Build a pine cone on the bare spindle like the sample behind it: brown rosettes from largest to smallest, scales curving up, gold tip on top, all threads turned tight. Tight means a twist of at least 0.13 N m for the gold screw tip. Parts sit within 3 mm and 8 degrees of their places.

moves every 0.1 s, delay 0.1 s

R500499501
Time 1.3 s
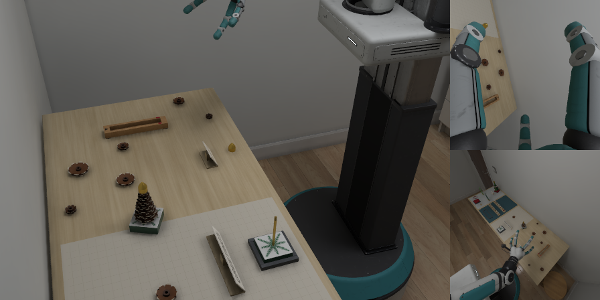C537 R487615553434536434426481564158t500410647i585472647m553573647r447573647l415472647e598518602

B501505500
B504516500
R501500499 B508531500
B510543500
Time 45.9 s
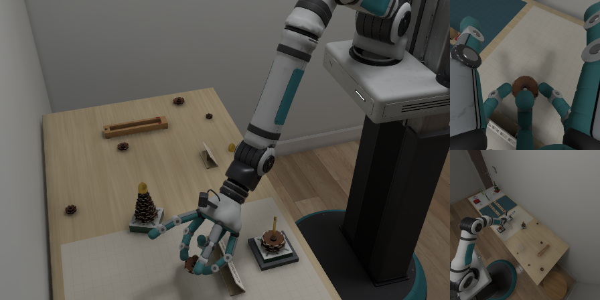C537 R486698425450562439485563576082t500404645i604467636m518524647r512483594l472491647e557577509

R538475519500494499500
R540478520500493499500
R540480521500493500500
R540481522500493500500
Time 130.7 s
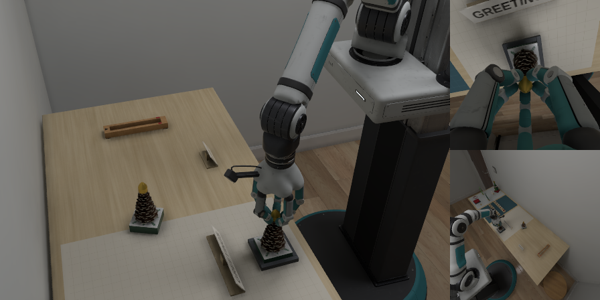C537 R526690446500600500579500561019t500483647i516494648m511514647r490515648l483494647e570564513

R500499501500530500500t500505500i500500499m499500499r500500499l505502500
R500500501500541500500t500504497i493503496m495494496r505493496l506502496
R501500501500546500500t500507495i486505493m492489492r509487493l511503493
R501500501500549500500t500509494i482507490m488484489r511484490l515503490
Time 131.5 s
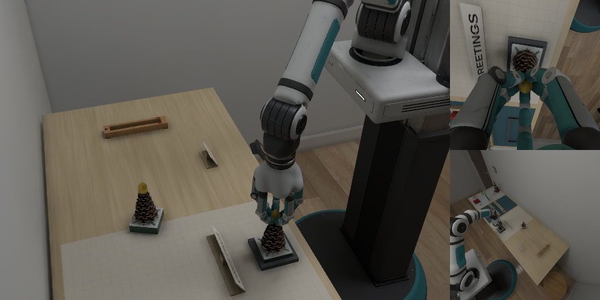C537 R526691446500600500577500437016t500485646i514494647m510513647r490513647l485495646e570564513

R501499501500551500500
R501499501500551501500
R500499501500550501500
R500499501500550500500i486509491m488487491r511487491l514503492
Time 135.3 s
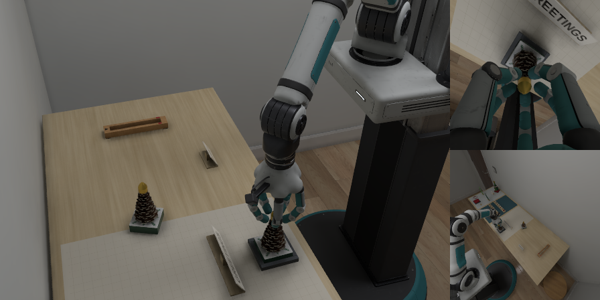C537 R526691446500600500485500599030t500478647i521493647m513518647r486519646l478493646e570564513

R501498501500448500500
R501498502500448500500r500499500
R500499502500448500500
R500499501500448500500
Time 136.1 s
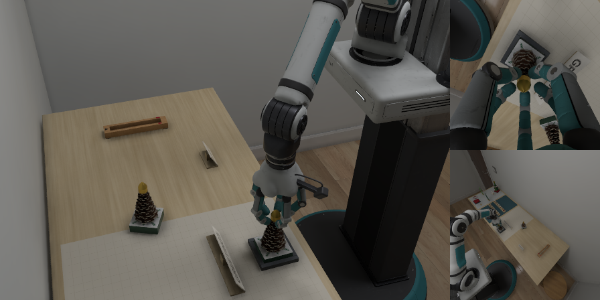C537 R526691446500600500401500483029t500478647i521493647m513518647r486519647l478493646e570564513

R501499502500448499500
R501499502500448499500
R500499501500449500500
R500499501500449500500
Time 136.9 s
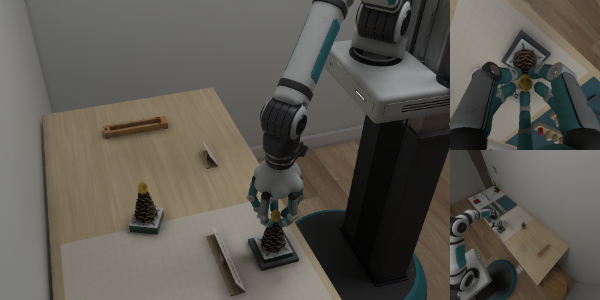C537 R526691446500600500519500402029t500478647i521493647m513518647r486519647l478493646e570564513

R501499502500448500500
R501499502500448500500
R501499501500448500500
R500499501500448501500
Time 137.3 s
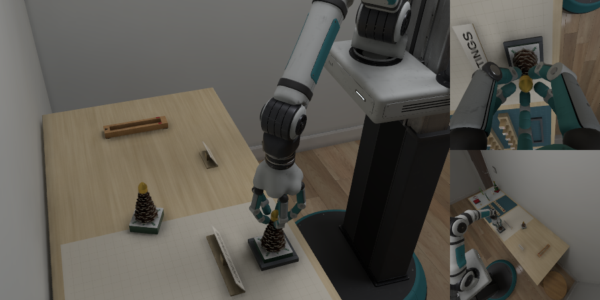C537 R526691446501600500584500445029t500478647i521493647m513518647r486519647l478493646e570564513

R500499501500448501500
R501499502500448500500
R501498502500448500500
R501498501500448500500
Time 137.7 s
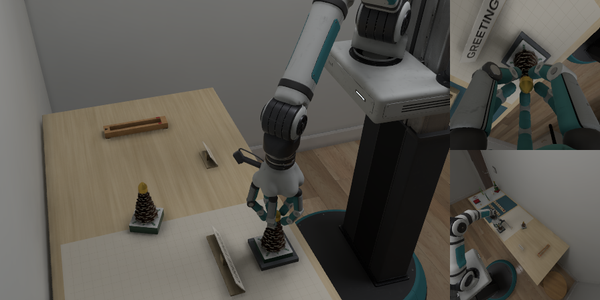C537 R526691446500600500598500522029t500478647i521493647m513518647r486519647l478493646e570564513

R501499501500452500500
R501499501500470500500
hold
hold
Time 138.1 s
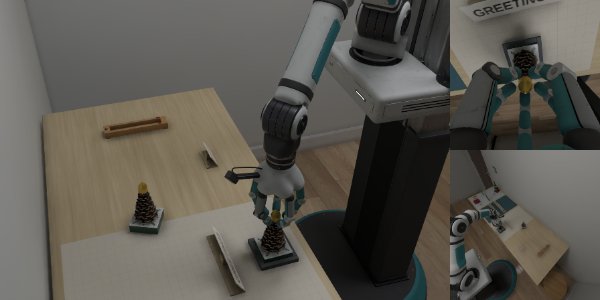C537 R526691446500600501571500571029t500478647i521493647m513518647r486519647l478493646e570564513

hold
Rt500504500i497501500m498497500r503497500l502501501
R501499501499502500500t500506500i495502500m497496500r503495500l504501501
R501499501499505500500m497496500r503495500l504501500
R500499502500507500500t500506500i495502500m497496500r504495500l506502500
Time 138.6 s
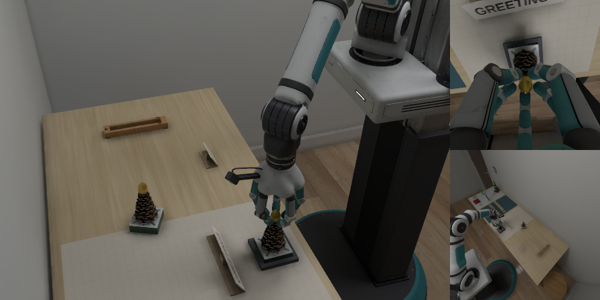C537 R526691446500600500573500569022t500482647i518494647m512516647r488516647l480494647e570564513

R500499501500511500500t500506500i495502500m499500500r501499500l506502500
R500499501500518500500t500501500i495502500r501499499l505502500
R501500502500530500500t500502498i498501499m498498499r502496498l502501499
R501500502500540500500t500507496i493502496m494492496r506490495l507502496
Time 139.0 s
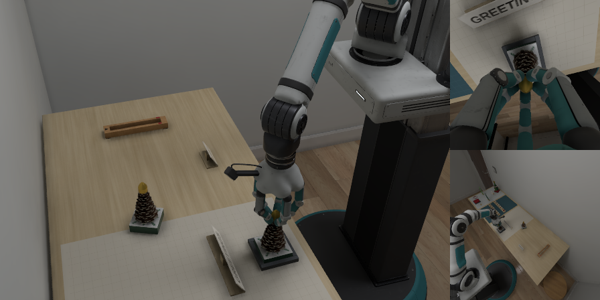C537 R526691446500600500587500550020t500484648i515495648m512516647r489516648l484495648e570564513

R501499501500546500500t500511494i488504492m491487492r509486491l512503492
R501499501500550500500t500514493i484506490m489486490r511483489l516505490
R501499501500551500500
R501499501500550500500m490487491r510484490l515504491
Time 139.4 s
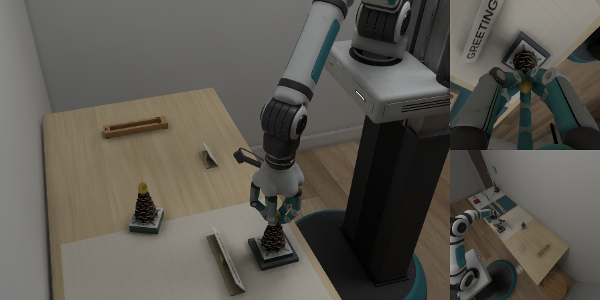C537 R526691446500600500598500481017t500485647i514495647m510514647r491515647l485496646e570564513

R501499501500550500500
R501499501500551500500
R500499501500551500500
R500499501500550500500
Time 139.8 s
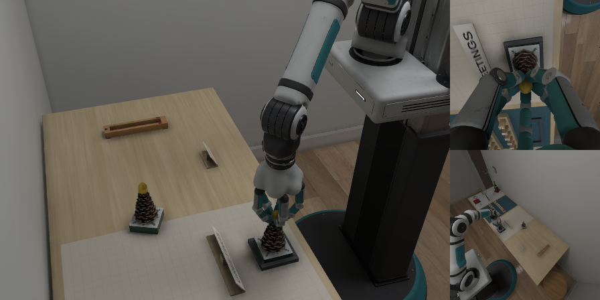C537 R526691446500600500557500418017t500486647i514495647m510514647r491515647l485496646e570564513

R500499501500550500500
R501499501500551500500i486507491r508483490
R501499501500551501500
R501499501500550501500
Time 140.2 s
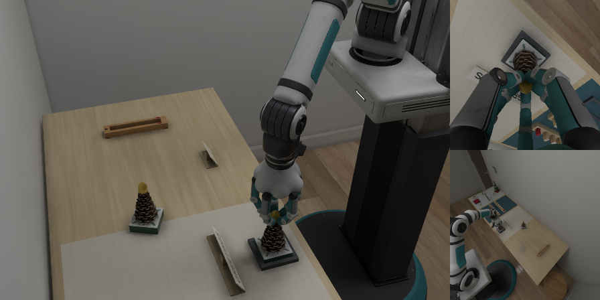C537 R526691446500600500483501401017t500486647i514495646m510514647r491515647l485496646e570564513

R500499501499550500500
R500499501499551500500
R500499501500551500500
R501500501500550500500
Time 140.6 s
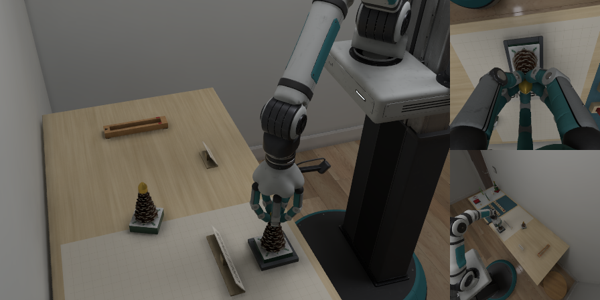C537 R526691446500600500419500442017t500486647i514495646m510514647r490514647l485496646e570564513

R501500501500550500500
R501499502500551500500
R500499502500551500500
R500499502500550501500
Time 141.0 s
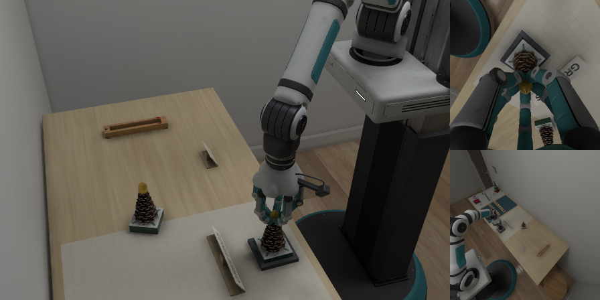C537 R526691446501600500401500515017t500486647i514495646m510514647r490514647l486496646e570564513

R501499501500550501500
R501500501500551500500
R500500501499551500500
R500499502500550501500
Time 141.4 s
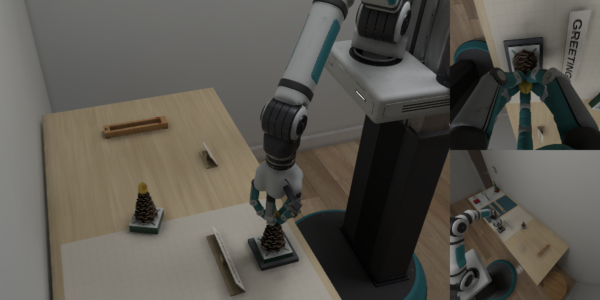C537 R526691446501600500440500580017t500486647i514495646m510514647r490514647l486496646e570564513

R501499502500550500500
R501499501500551500500
R500499501500551501500
R501499501500541501500
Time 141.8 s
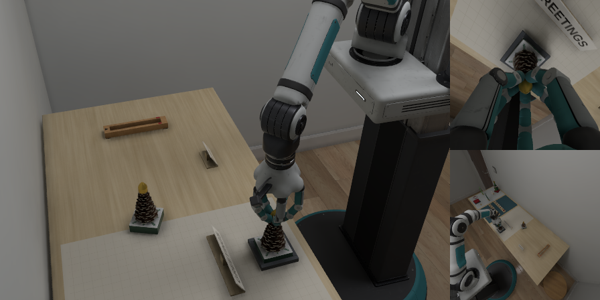C537 R526691446500600500513500599017t500486647i514495646m510514647r490514647l486496646e570564513

R501499502500520500500
R501499501500505500500i486507491m492486491
hold
hold
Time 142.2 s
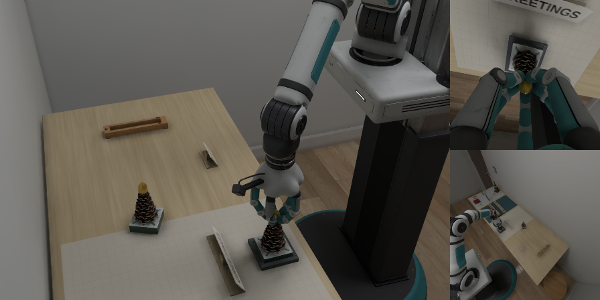C537 R526691446500600500540500592017t500486647i514495646m510514647r490514647l486496646e570564513

hold
R500499502500499500500t500507496i492504495m495492495r505490495l508502495
R500499502500498500500t500501500i499500500m499499500r501499500l501500500
R501499502500498500500t500499500i501500500m500501500r500501500l499500500
R501499501500497500500m501501500r500501500
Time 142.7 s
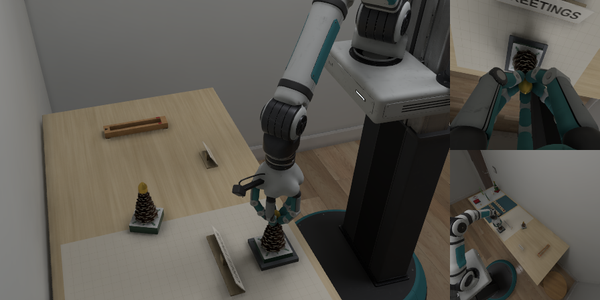C537 R526691446500600500538500593019t500484648i515495647m510515647r490515648l484495647e570564513

R501499501500496500500t500499499i501500499r500501499l500500499
R501499501500493500500r499501499l499500499
R501499502499486500500t500496499i504499499m503503499r497503499l496499499
R500499502499478500500t500493499i506498500m504505499r497504499l493498499
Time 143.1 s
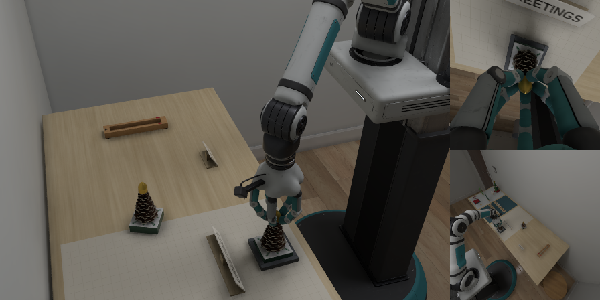C537 R526691446500600500529500596022t500483647i516495646m511516647r489516647l483494646e570564513

R500499501500467500500t500495500i505498501m503504500r498502500l495498501
R501499501500456500500i503499501m501502500l498499501
R501499501500450500500m500499500r500499500
R501498501500448500500
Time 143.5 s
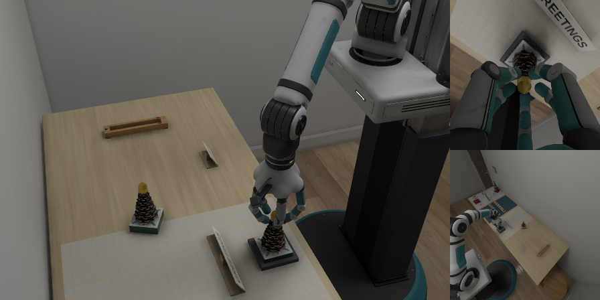C537 R526691446500600500473500596031t500477647i521493647m514520646r486519647l478493647e570564513

R501499501500448500500
R500499501499448500500
R500499502499448500500
R501498502500449500500
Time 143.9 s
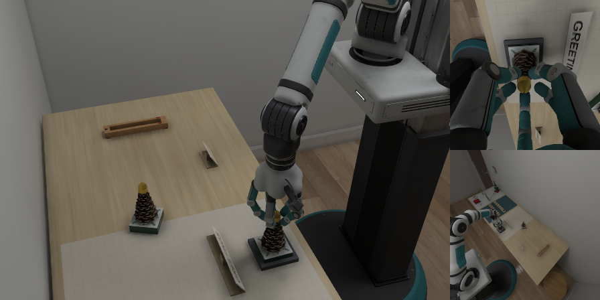C537 R526691446500600500412500548030t500477647i521493647m514519646r486518647l479493647e570564513

R501499501500449500500
R501499501500448500500
R501499501500448500500
R501499501500448500500
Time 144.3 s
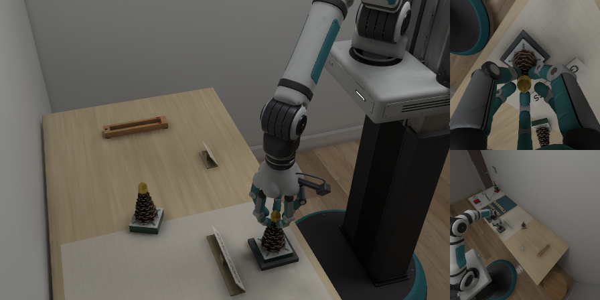C537 R526691446500600500404500471030t500477647i521493647m514519646r486518647l479493647e570564513

R501499501500448500500
R500499502500448500500
R500498502500448500500
R501498501500448500500
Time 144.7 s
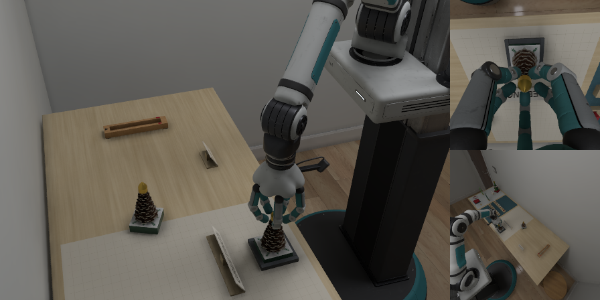C537 R526691446500600500454500411030t500477647i521493647m514519646r486518647l479493647e570564513

R501499501500448500500
R501499501500449500500
R501499501500449500500
R501499501500448500500
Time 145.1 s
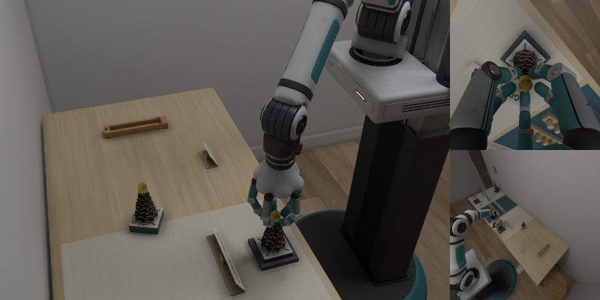C537 R526691446500600500531500405030t500477647i521493647m514519646r486518647l479493647e570564513

R501499502500448500500
R501499502499448500500
R501499501499448500500
R500499501500448500500
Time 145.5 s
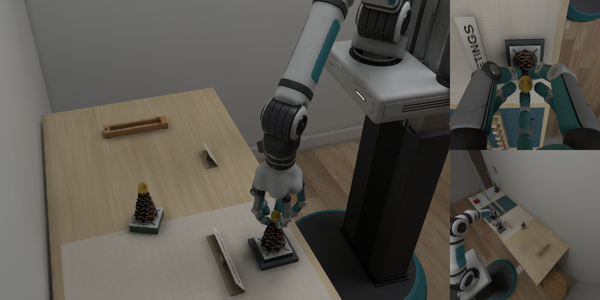C537 R526691446500600500590500456030t500477647i521493647m514519646r486518647l479493647e570564513

R500499501500448500500
R501499501500448500500
R501498502500449500500
R501498502500449500500
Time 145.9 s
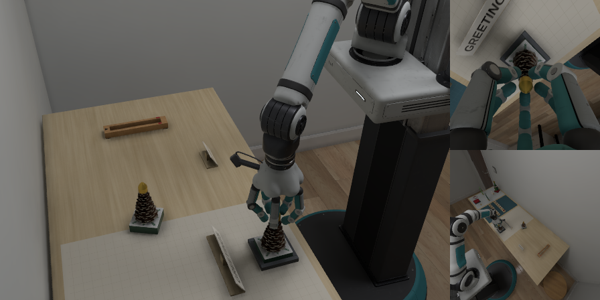C537 R526691446500600500594500533030t500477647i521493647m514519646r486518647l479493647e570564513

R501499501499462500500
R501499501499483500500
hold
hold
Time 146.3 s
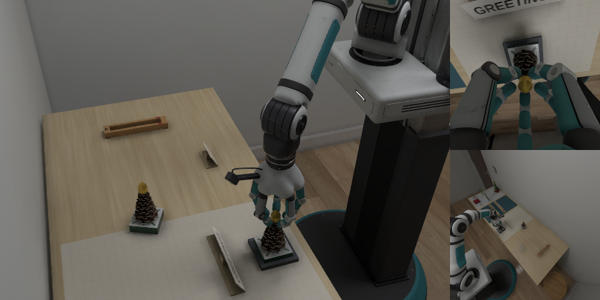C537 R526691446500600500571500570030t500477647i521493647m514519646r486518647l479493647e570564513

Rt500501500i499500500m500501501
R501499501500501500500t500504500i496501500m498498501r503497500l504501500
R501499501500502500500t500505500i495502500m497497500r503496500l505502500
R500499501500504501500t500506500i495502500m497495500r503496500l505502500
R500499501500507501500t500506500i495502500m497495500r503495500l505502500
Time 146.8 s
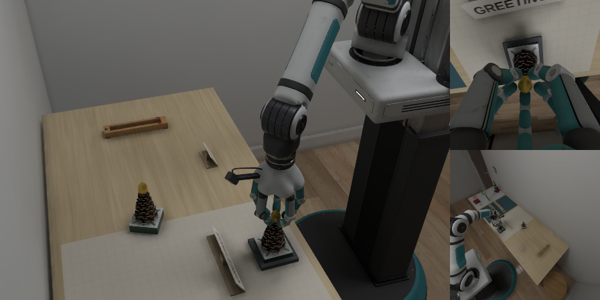C537 R526691446500600500573500569024t500481647i518494647m512517647r489516647l482494647e570564513

R501499501500512500500t500506500i495502500m497496500r503495500l505502500
R501499502500518500500t500502499i499500499r500499499l501500499
R501499502500529500500t500504497i493502496m495495496r504494496l507502496
R501500501500540500500t500508494i488504492m492490492r508489492l513503492
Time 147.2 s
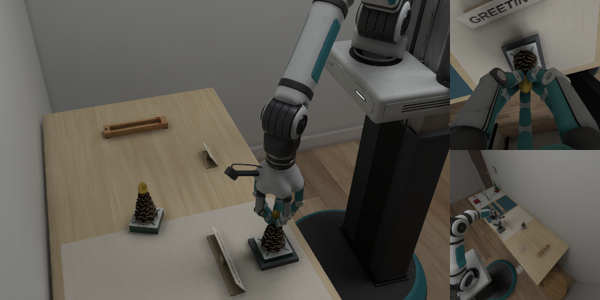C537 R526691446500600500587500550019t500484648i516495647m511514648r490515648l483495648e570564513

R501499501500547500500t500512493i484506490m490487490r510486490l517505490
R501498501500550500500m490488491l515505491
R501498501500550500500
R500498501500550500500
